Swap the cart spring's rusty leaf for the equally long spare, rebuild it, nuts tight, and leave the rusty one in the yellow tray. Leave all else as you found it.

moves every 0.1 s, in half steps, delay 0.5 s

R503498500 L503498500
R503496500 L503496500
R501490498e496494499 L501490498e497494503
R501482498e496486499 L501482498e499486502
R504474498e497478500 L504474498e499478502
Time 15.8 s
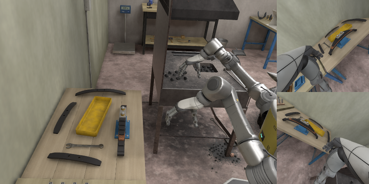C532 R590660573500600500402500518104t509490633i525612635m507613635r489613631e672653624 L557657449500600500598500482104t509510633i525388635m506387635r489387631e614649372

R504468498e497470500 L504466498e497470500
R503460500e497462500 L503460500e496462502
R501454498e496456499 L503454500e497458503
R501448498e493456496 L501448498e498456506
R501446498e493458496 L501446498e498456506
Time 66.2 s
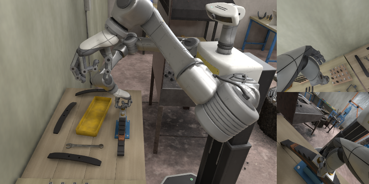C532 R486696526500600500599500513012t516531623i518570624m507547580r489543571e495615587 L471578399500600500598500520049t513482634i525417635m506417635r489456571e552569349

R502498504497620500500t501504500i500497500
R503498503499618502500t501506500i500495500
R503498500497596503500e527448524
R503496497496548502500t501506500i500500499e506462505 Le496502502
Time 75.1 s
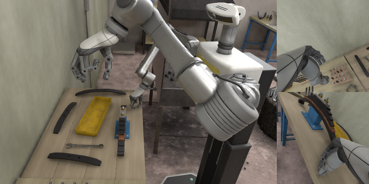C532 R507733581500600500416500446007t517535622i518567623m507549568r489547560e558611635 L471578400500600500598500520049t513482634i525417635m506417635r489456571e552570349

Rm500500506r500499506
hold
hold
R504490498r500500501
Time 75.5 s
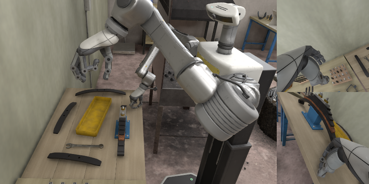C532 R507733581500600500416500446013t516530622i518572623m507547572r489545563e558611635 L471578400500600500598500520049t513482634i525417635m506417635r489456571e552570349

R503478497500502500500
R498462487500512500500e517488505
R495452475500522500500e532500506
R491446455500538500500e543526508
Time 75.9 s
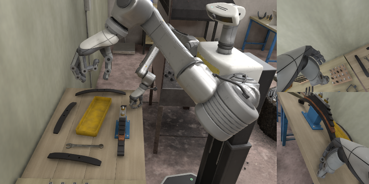C532 R507733581500600500416500446014t516529622i518572623m507547579r489544570e558611635 L471578400500600500598500520049t513482634i525417635m506417635r489456571e552570349

R485442439500554500500e540556506
R481438428502564501500e524592494
R476436421502572501500e500626482
R475436417502574501500
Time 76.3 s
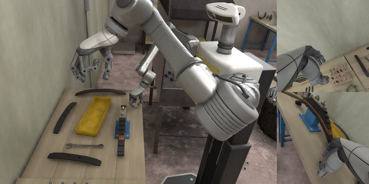C532 R506727579500600500413500451014t516529622i518572623m507547580r489543571e560609635 L470578400501600500598499520049t513482634i525417635m506417635r489456571e552570349

R475436417502574501500e430660434
R475436417502574501500e392650405
R477440416500570500500e357610391
R485454432501552498500e347528414
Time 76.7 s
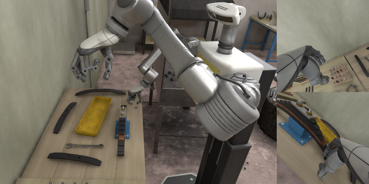C532 R503715566501600500401501490014t516529622i518572623m507547580r489543571e567619636 L471578400500600500598500520049t513482634i525417635m506417635r489456571e552570349

R490470451503532500500e339432447
R491478468503526500500e344382459
R491478476501526498500e368384454
R491476476501524498500e394404445
